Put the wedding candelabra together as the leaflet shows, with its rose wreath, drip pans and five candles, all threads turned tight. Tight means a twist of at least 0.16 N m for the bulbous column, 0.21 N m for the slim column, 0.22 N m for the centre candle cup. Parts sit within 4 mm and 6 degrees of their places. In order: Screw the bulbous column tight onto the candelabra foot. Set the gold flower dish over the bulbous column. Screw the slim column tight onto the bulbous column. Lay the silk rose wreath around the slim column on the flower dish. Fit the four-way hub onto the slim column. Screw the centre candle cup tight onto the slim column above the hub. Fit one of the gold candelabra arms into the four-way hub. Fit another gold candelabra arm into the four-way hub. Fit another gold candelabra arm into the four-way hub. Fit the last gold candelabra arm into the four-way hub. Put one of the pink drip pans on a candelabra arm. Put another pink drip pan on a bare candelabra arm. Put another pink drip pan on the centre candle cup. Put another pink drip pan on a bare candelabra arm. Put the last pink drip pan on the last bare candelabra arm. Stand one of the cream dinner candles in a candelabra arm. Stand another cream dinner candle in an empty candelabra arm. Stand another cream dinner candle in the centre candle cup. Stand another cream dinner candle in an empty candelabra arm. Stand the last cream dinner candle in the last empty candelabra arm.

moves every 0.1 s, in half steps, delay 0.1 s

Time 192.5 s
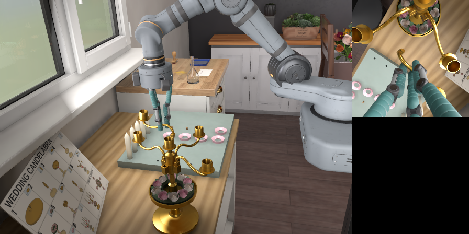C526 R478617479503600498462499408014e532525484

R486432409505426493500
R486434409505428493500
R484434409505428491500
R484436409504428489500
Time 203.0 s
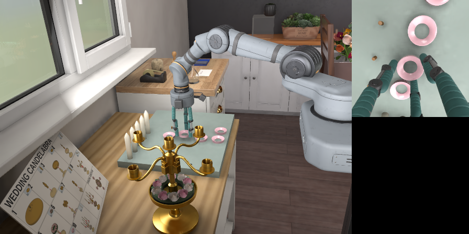C526 R495671569500600500571500430054e534566540

R492404465
R487414431
R481430408
R478442396
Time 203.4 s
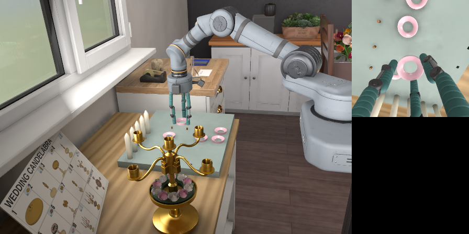C526 R493652559499600501571501430054e536550533

R477448392
R477450390500500498500
R477450390
R477450390
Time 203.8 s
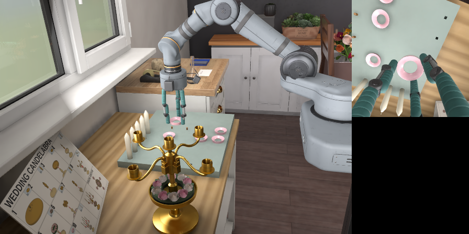C526 R488640536500600501571501430054e536538519

R477450392500500498500
R477450394e499480441
R477450392500500498500e495484442
R477450394
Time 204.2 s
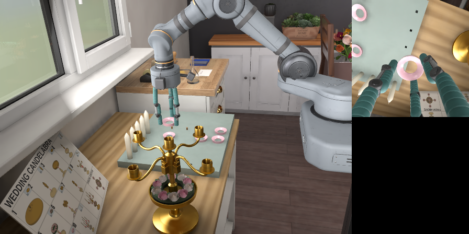C526 R482629512500600502571501430054e535531504

R477450392500500498500
R477450392
R475450395
R477450394
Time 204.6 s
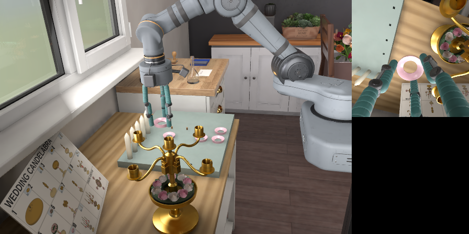C526 R477618489501600502571500430054e533527491

R477450394
R475452395502500500500
R475452395
R475452393
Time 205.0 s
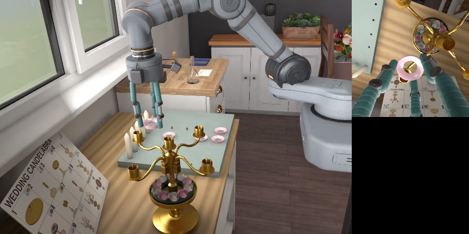C526 R472606466501600502571501430054e529527477

R475450393
R475450395
R476458400502500498500
R477468408
